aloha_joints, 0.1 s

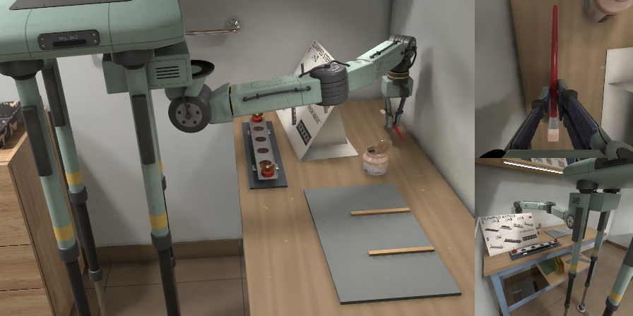R joints 14 97 -94 55 97 -92 -41, 878 149 82, 0 -2 -100, -99 15 -1, 12. Torso joints 613. Base. Camera 150 -1249 809, 13 86 -49, 98 -17 -4
[0.251, 1.699, -1.636, 0.962, 1.698, -1.600, -0.708, 0.10, 0.613, 0.000, 0.000, 0.000]

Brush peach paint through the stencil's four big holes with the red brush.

[0.216, 1.730, -1.639, 0.953, 1.675, -1.645, -0.824, 0.00, 0.613, 0.000, 0.000, 0.000]
